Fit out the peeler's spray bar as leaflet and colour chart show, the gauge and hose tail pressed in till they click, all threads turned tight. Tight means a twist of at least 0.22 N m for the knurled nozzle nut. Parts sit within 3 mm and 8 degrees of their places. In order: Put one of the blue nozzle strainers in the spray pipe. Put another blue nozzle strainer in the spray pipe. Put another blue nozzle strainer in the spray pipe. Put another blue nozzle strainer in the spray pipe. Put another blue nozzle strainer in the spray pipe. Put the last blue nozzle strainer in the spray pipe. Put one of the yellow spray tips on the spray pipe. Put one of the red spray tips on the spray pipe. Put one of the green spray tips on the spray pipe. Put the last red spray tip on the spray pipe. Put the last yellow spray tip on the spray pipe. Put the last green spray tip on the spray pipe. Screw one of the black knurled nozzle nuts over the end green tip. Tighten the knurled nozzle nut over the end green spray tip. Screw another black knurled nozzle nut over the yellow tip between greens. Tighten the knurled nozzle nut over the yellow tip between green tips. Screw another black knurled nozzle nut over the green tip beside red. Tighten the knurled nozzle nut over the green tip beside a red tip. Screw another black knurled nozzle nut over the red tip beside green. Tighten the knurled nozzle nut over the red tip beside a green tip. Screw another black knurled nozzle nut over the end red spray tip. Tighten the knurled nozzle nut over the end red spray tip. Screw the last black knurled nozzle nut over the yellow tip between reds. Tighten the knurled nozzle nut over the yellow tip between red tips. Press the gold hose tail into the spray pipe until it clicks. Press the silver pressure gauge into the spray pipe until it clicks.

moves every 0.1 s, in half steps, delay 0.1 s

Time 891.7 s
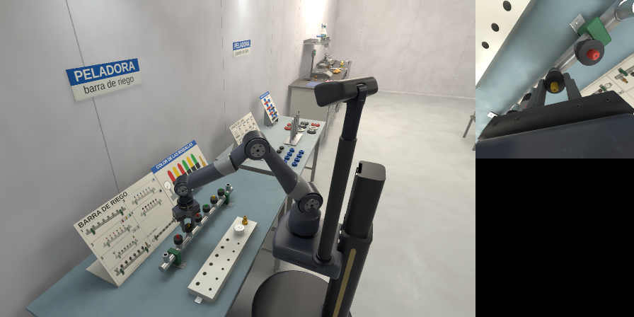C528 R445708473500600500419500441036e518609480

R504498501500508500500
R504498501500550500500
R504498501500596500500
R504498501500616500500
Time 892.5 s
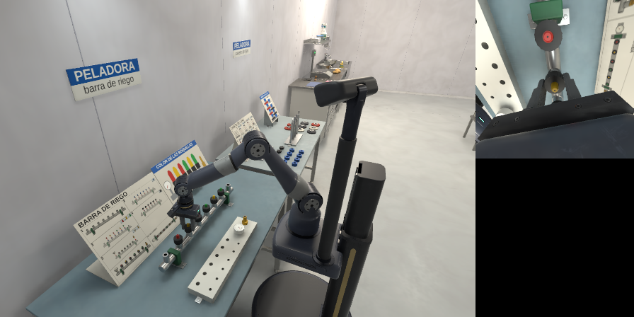C528 R445708473500600500407500537036e518609480

R504498501498622500500
R504498501498620500500
R504498501498622500500
R504498501498620501500
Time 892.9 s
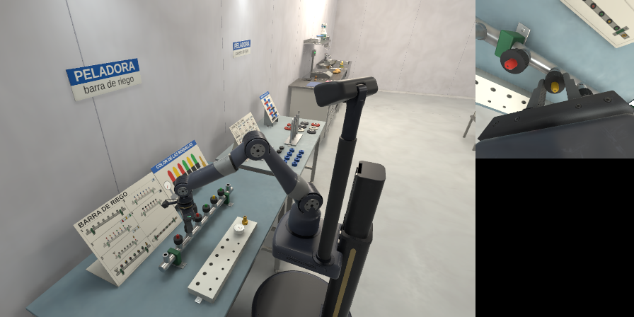C528 R445708473500600501472499596036e518609480

R504498501498618501500
R504498501496618501500
R504498501496620501500
R504498501498622501500
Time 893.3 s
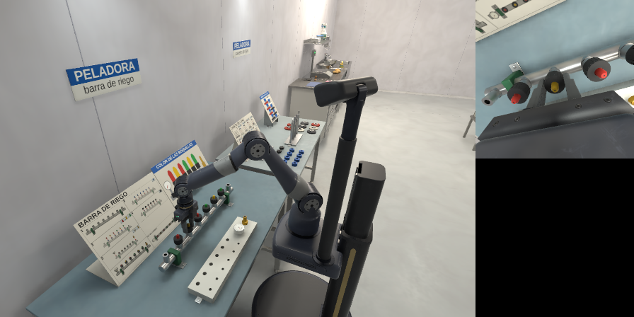C528 R445708473500600501557499582036e518609480

R504498501498622501500
R502498500498620501500
R502498500498618501490
R502498500498600501500
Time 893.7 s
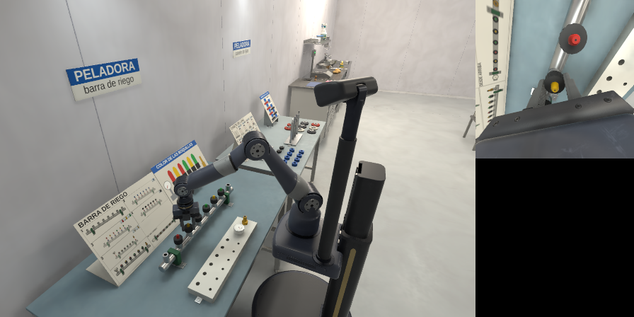C528 R445709473501600501600499506036e518609480

R502498500498578501500
R502498500498560501500
R504498501500542502500
R503498503500524500500
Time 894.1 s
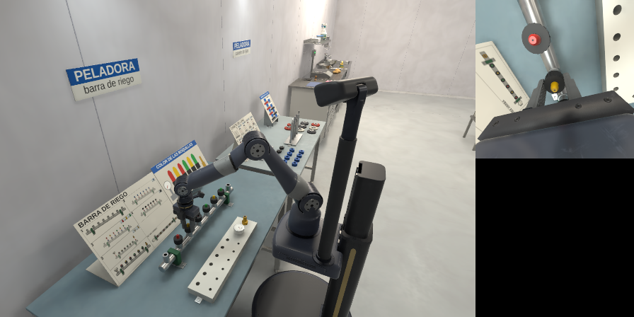C528 R445709473500600500586500449036e518609480

hold
hold
R502498500500522500500
R502498500500538500500
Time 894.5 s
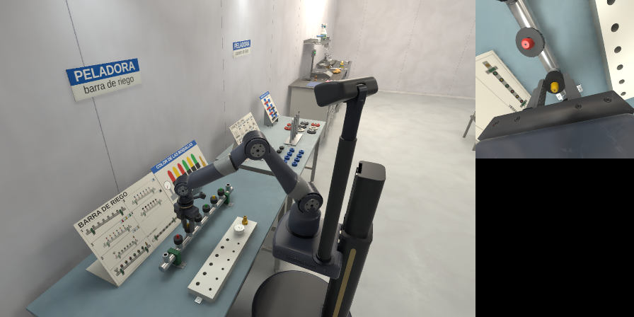C528 R445709473500600500581500441036e518609480

R504498501500530500500
R503498503
hold
hold
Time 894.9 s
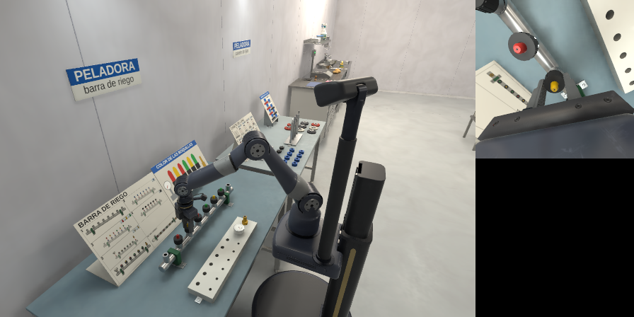C528 R444709473500600500570500428036e518609480

R505498503500502500518
hold
hold
hold
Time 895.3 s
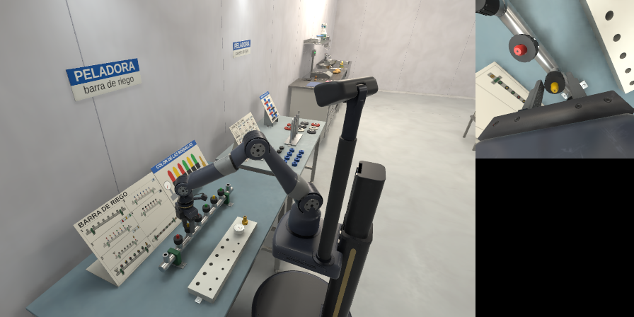C528 R445708473500600500569500428052e518609480

hold
R502498500
R502486500
R502466500
R506448501500498500482
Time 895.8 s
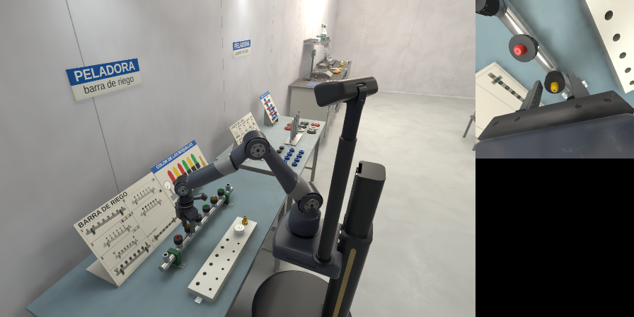C528 R445708473500600500569500427054e519608480

R509442504500494500500
R528454513500480500500
R552478523500458500500
R575494531500438500500
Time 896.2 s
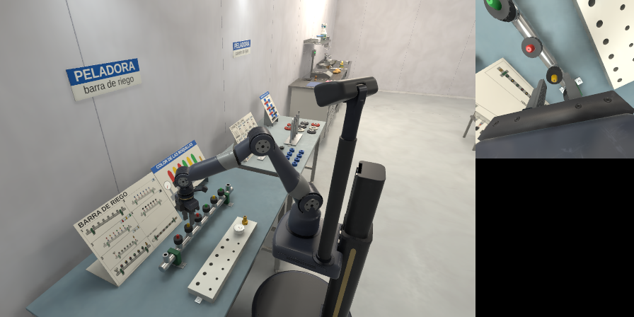C528 R447697474500600500574500432036e524604481

R590500537502424500500
R601502542502414500500
R605502543500412500500
R605504543500412500500
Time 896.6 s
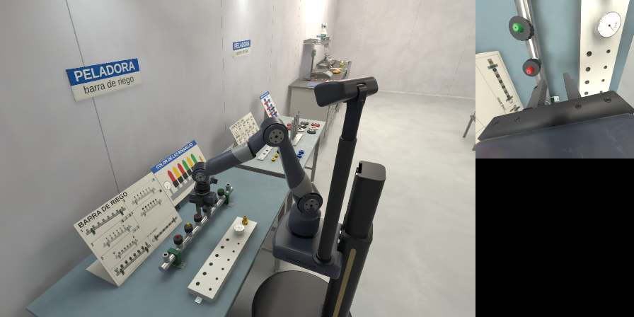C528 R465697481500600500598500480036e538595484

R603504542502414500500
R603502542502414499500
R601502542502414499500
R597508541500416498500
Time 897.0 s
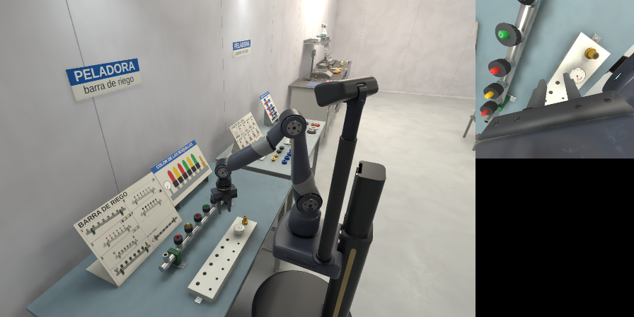C528 R490698491499600500586500550036e560588488

R593516540500420498500
R573528531502436499500
R547544520502458500500
R524548512500478500500
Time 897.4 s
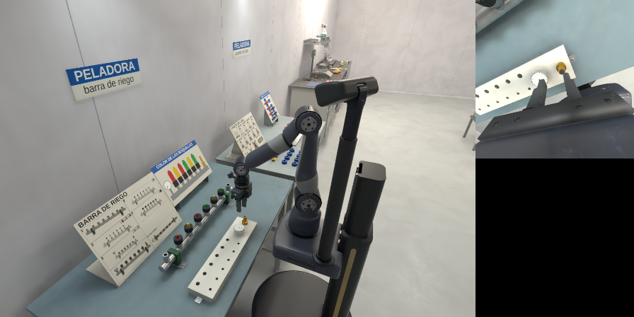C528 R507702498500600500552500585036e568586488

R509538506
R502524500
R500512500
hold
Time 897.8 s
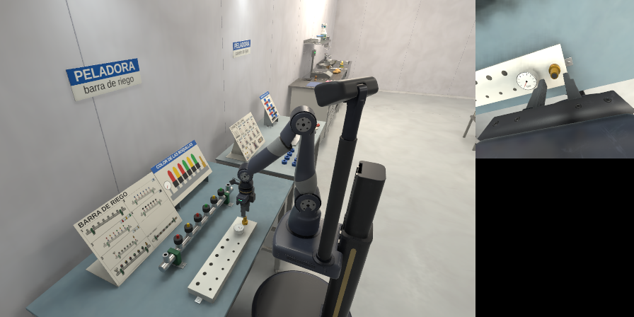C528 R510710499500600500544500590036e563587489

R501502502
hold
hold
R500500500
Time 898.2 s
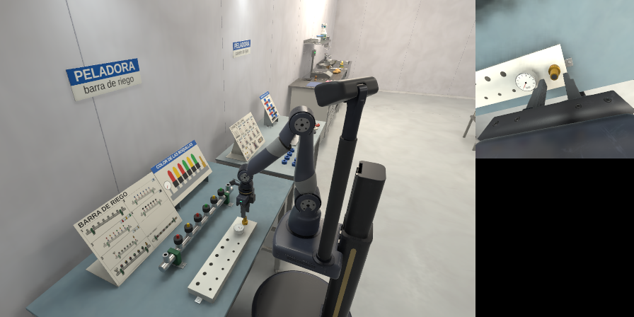C528 R510711499500600500544500590036e563587489

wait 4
R500500500
hold
R500500500
hold
hold
R500518500
R502534500
R501538502
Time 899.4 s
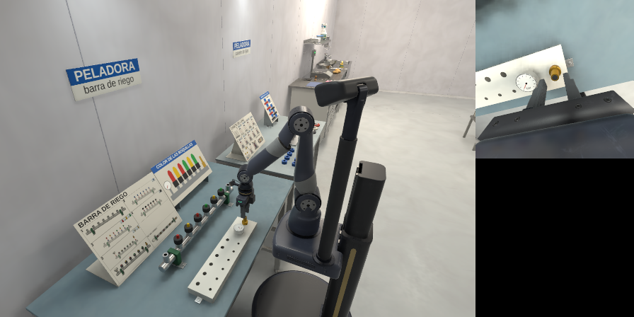C528 R509713499500600500544500590036e561588489

R501534502
R500524502
R500514500
R502506500
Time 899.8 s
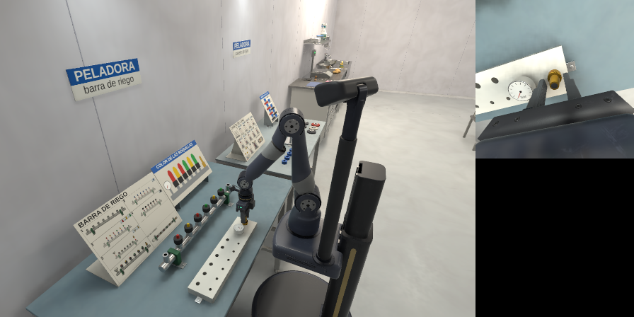C528 R509720499500600500544500590036e553590491

hold
hold
R500498500500500500473
hold
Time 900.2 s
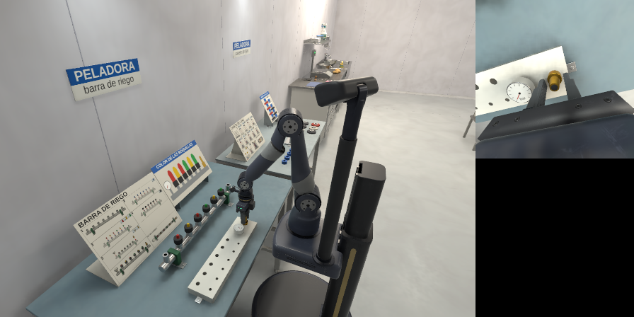C528 R509721499500600500544500590030e552590491

hold
hold
hold
hold
R502496500
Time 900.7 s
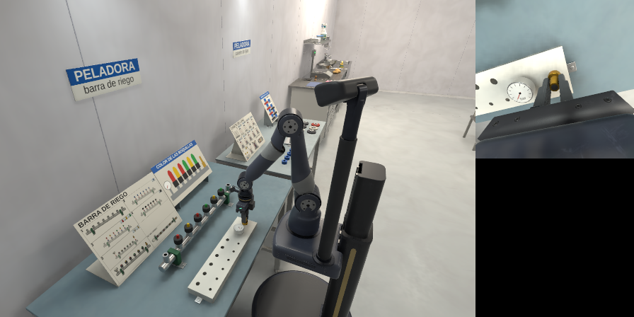C528 R509721499500600500544500590018e552590491

R502476500
R501452502
R498424508
R493402519
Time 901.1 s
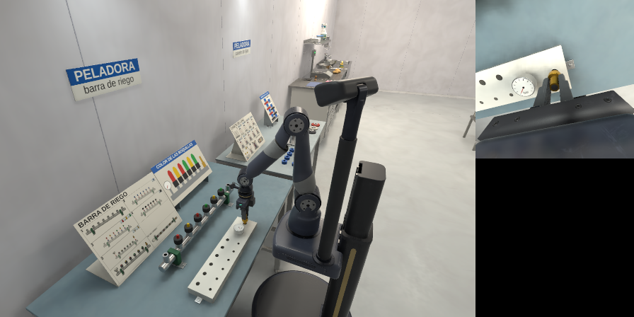C528 R509714499500600500544500590018e558588490

R488402538
R481414561
R471438581
R465458597
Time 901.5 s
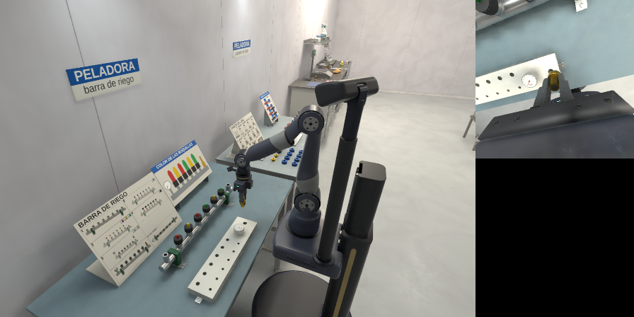C528 R505693511500600499544501590018e571586489

R462480604
R460494610
R462500610
R463500606
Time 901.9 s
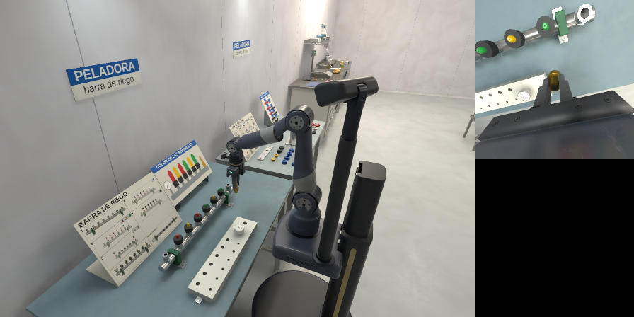C528 R498690531500600499544501590018e562588495

R463498606
R464500602
R471506583
R478514563
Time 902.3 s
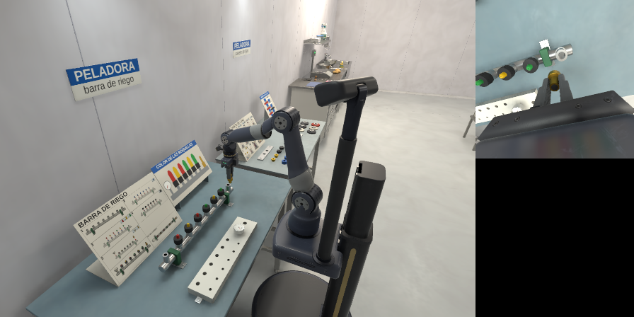C528 R490690553500600499544501590018e551592506

R487520534
R495522511502500500500
R500516500
R502510499
